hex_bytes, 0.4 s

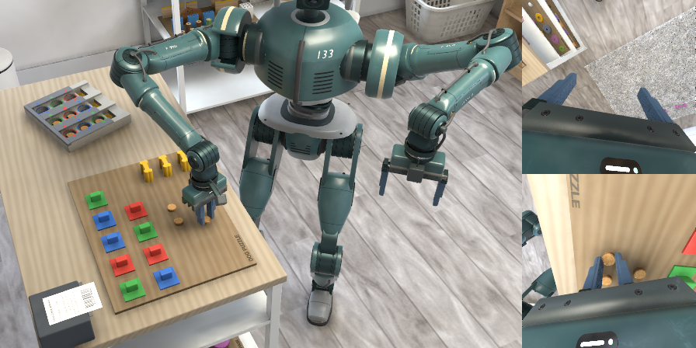R -117 1210 1155, -1 100 0, -71 -1 -71, 23. L 358 1006 1041, 0 100 0, 97 0 -26, 110. Base. Camera 2092, 1 67 74, 100 -2 0

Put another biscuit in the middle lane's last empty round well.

52C7DB5AA800800800D1B800800800800800800000800800800
